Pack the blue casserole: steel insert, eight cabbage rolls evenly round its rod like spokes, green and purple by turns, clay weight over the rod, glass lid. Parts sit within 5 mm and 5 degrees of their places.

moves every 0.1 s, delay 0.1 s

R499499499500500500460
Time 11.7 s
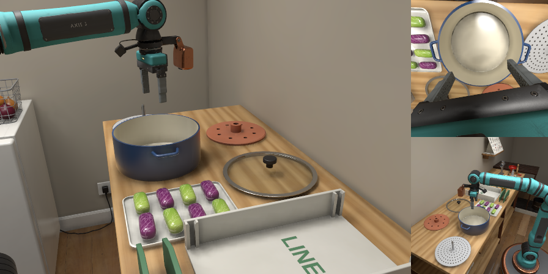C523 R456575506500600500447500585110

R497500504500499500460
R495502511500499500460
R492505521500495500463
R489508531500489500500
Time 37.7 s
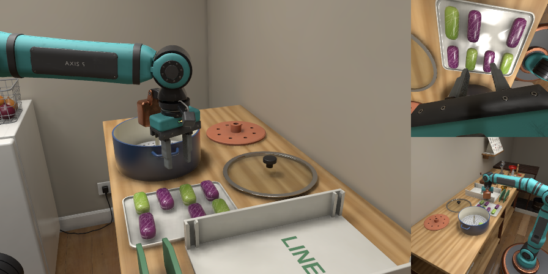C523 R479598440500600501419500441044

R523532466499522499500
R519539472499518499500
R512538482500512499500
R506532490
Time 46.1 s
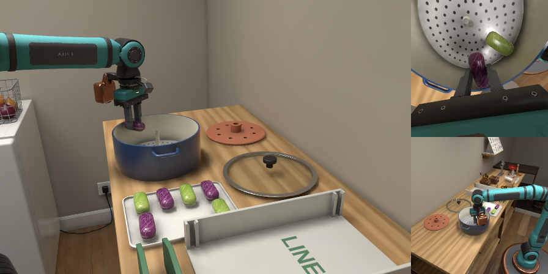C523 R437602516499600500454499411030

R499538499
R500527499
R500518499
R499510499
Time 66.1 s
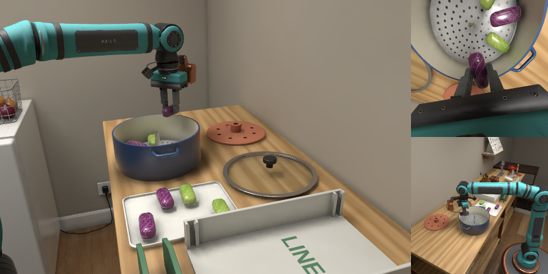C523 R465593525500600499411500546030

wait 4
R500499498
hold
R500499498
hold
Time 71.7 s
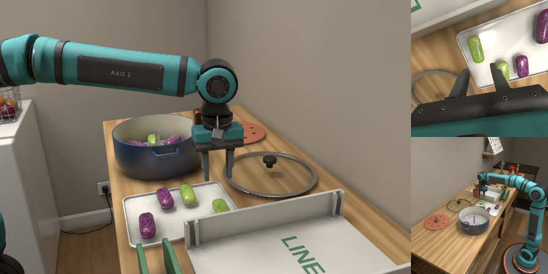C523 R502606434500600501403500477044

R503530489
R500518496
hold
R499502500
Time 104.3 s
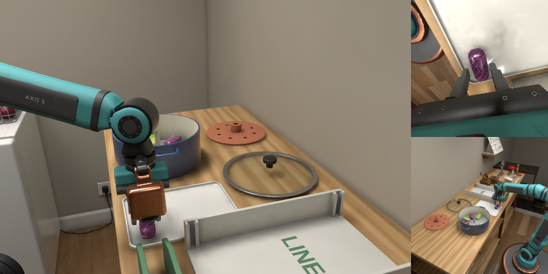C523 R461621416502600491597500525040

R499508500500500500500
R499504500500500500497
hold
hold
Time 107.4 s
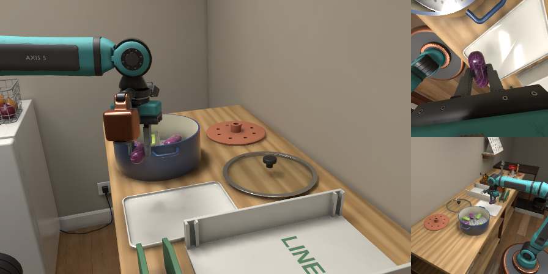C523 R454593450499600491599499485030

R484498567501520500500
R484499566501520500500
R485500562501518501500
R487500556501514501500
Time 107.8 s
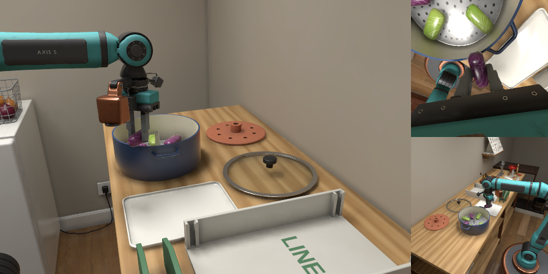C523 R449593471498600491593499463030

R490500545
R492500534501504500500
R495500520
hold
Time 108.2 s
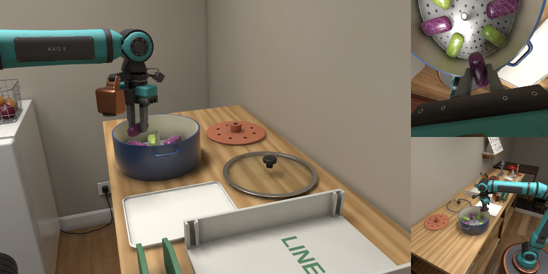C523 R446593486496600492589500454030

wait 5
R500499499
hold
hold
R499506499
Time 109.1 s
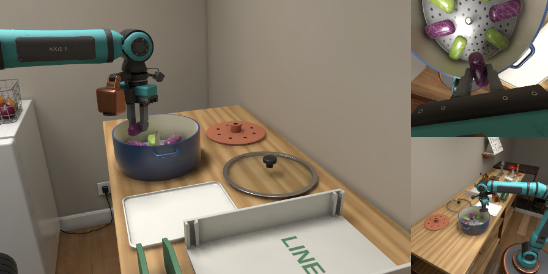C523 R446593487496600492589500454030

R499514499
R499527499
R499538499
R499547500
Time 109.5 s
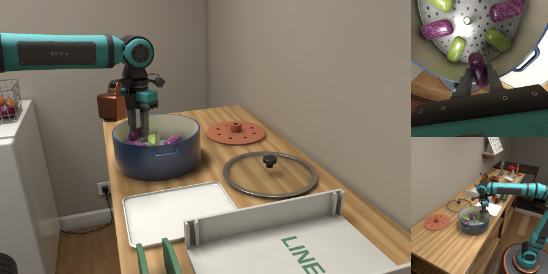C523 R446599487496600492589500454030

R499550500
R499546499
R499538499
R499527499
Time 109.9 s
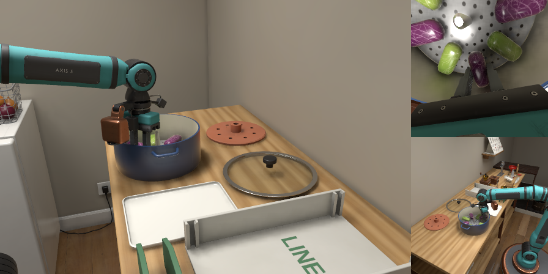C523 R446615487496600492589500454030

R499518500
R499510500
hold
hold
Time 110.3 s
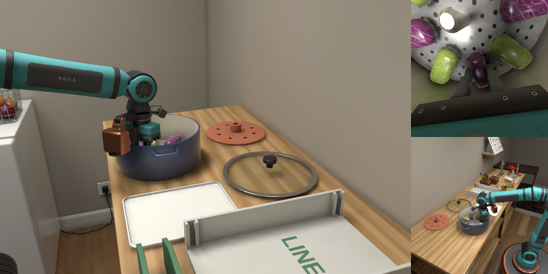C523 R446621487496600492589500454030

hold
R499500499500500500514
hold
hold
hold
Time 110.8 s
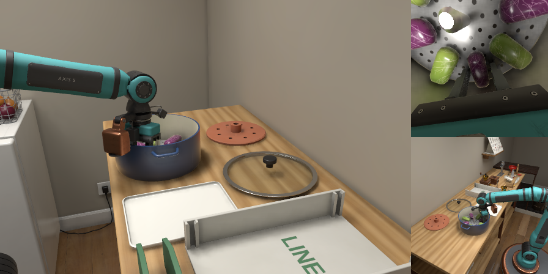C523 R446621487496600492589500454044

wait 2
R499491500
R500481500
R502466502
R506455506
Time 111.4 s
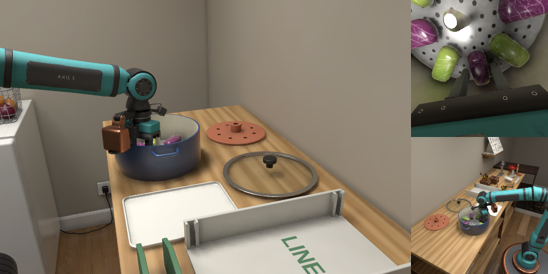C523 R446618487496600492589500454044

R514449514
R523449524501499500520
R534457533
R541467541501498500500
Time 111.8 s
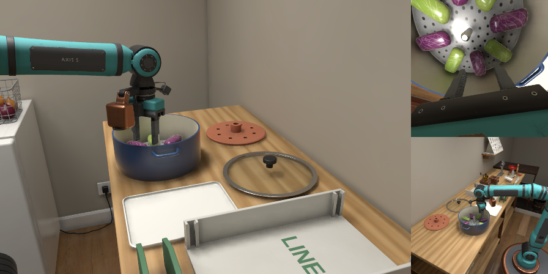C523 R451602492496600493589500454064

R546479545501498499500
R549488548502498499500
R549494549
R550498549502499499500
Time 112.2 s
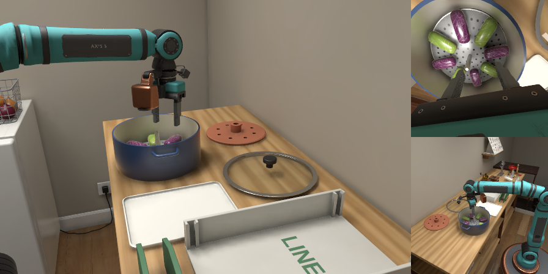C523 R466595507497600494590500456064

R550499549502499499500
R550500549502498499500
R550500549502498499500
R549500549502498499500
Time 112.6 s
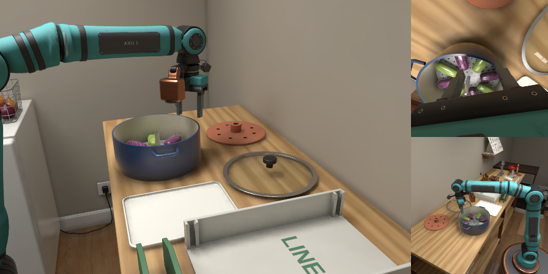C523 R483595523497600495591500457064

R549501549502498499500
R549503549502499499500
R549506548502499499500
R549510548502499498500
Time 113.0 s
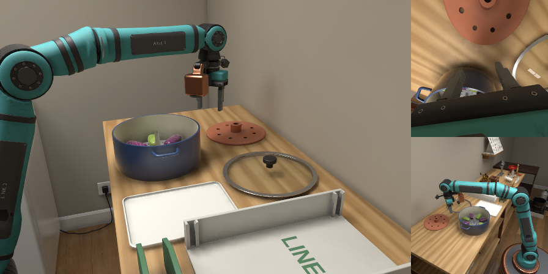C523 R499596539498600497591500459064

R547517546503498498500
R545524544
R537533537
R529538528501499499500
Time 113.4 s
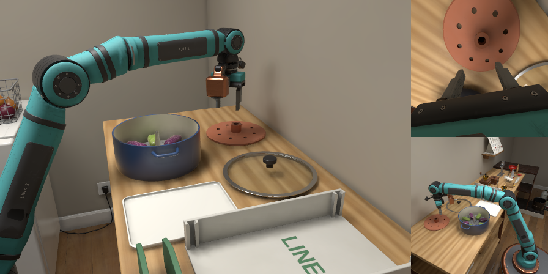C523 R515602554499600499592500461064

R517536517
R509529508
R503517503501500500500
hold
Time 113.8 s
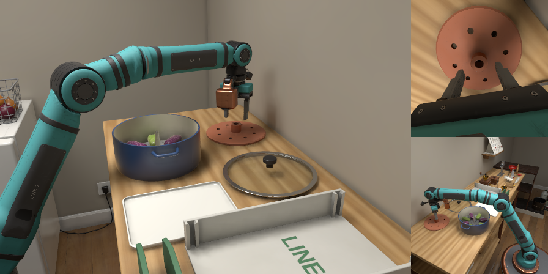C523 R521613560500600499592500462064

hold
hold
hold
R499506499
R499513500
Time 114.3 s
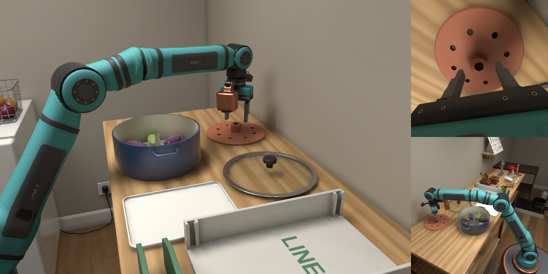C523 R522615561500600500592500461064

R499520500
R499522500
R499520500
R499516499
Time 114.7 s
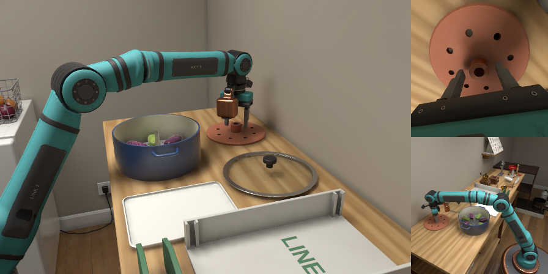C523 R521622561500600500592500461064

R499509499
R499504499
hold
hold
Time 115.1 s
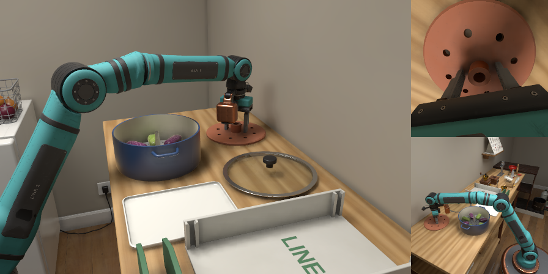C523 R521625561500600500592500461064

R499499499500500500460
R499499499500500500460
R499498499500500500460
R500498500500500500460
R500498500500500500490
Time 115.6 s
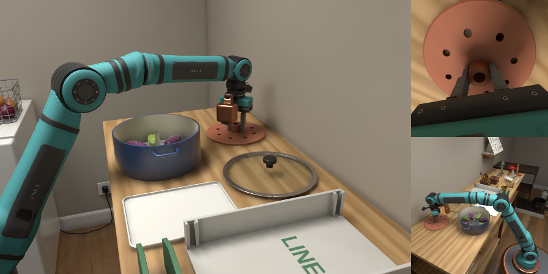C523 R521625561500600500592500461040

R500498500500500500490
R499498499500500500490
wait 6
R499497499
hold
hold
R500489499
R499479499
R498463498
R495449496
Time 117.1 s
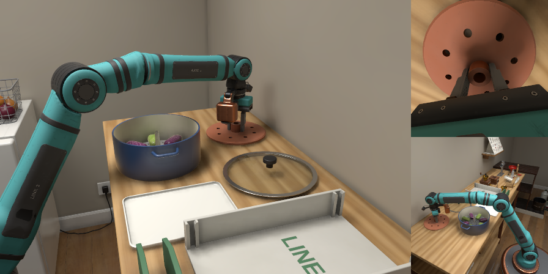C523 R521624561499600500592500461040

R491436492
R485431487500501499500
R476433480501502499500
R467441473501503499500
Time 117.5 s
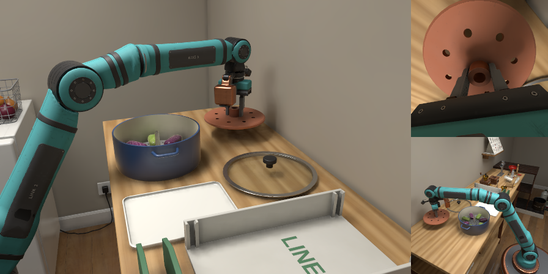C523 R519607559499600499592500461040

R459454465500503500500
R452466460500503500500
R448478456500503500500
R446487454500503500500
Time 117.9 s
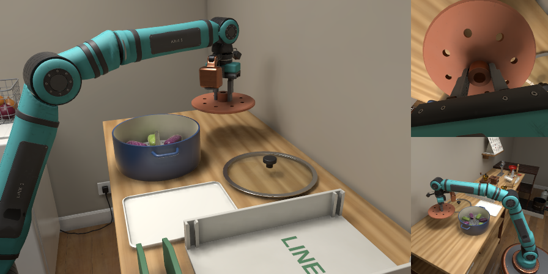C523 R509592550500600500591500458040

R445492453500503500500
R445495454500503500500
R444495454500503500500
R444495453500503500500
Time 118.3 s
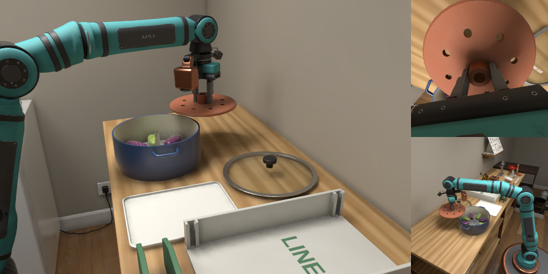C523 R489589534500600500589500455040

R445495453500503500500
R445496453500503501500
R448496456
R452496460499502501500
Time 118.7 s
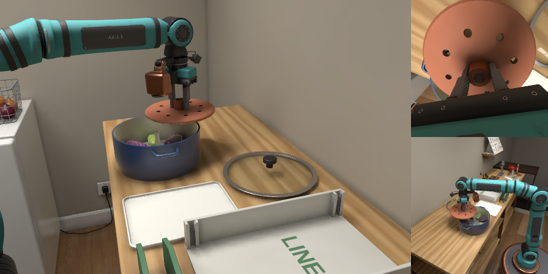C523 R471588519500600501588500452040

R462496468499501500500
R471496476
R483496486
hold
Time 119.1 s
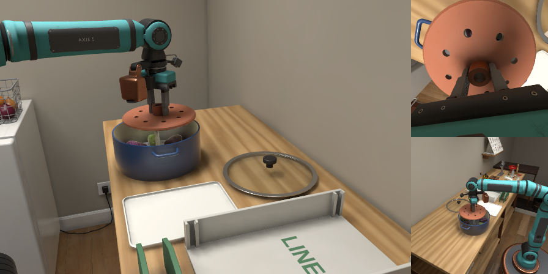C523 R457588507500600500587500450040

hold
hold
hold
hold
R499504500
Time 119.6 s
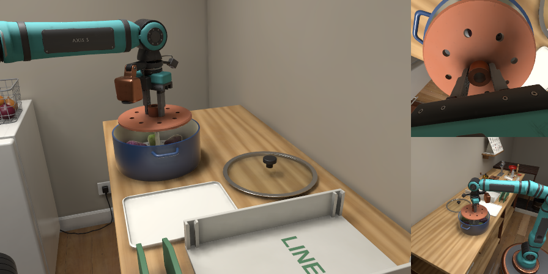C523 R456588506500600500587500450040

R499515501
R499531501
R499542500500501500500
R499545499
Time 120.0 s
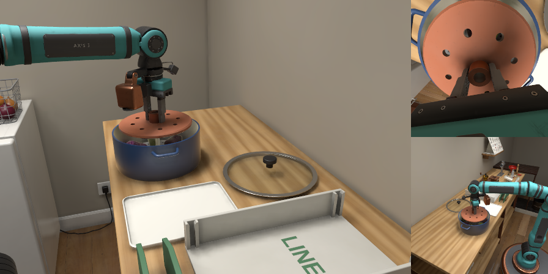C523 R456595506500600500587500450040

R499541499
R499531499
R499521499
R499510499
